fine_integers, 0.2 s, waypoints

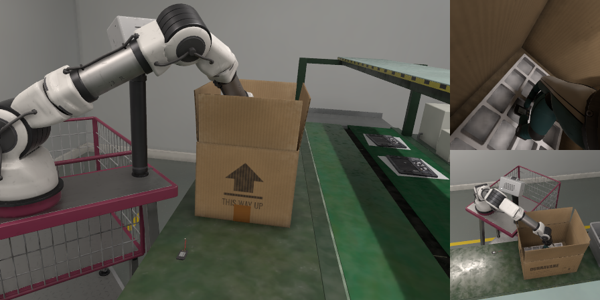R 315 528 46, 33 -23 -92, -66 64 -39, 10, tips 17 26 106, 19 57 108, 6 45 65, -10 42 57. Camera 1128 -151 496, -76 57 -31, 58 81 5
31520,52807,4589,-11426,26471,-5087,980,1720,2600,10645,1878,5706,10803,644,4454,6478,-983,4215,5697

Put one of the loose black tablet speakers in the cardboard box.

31672,52665,4642,-11428,26469,-5088,0,1520,2800,10545,1952,5252,10557,646,4462,6480,-981,4218,5690
